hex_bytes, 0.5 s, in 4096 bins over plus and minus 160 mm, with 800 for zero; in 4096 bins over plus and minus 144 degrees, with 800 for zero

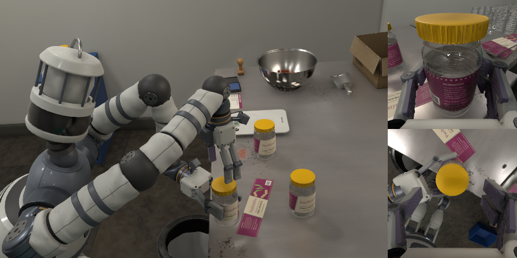R 3 729 966, 0 100 0, 46 0 -89, 93. L 10 852 960, 72 14 -68, -69 1 -72, 67. Camera 948, -5 53 85, 100 10 0

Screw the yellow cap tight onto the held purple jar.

80681694E800800800393800800800800800800846
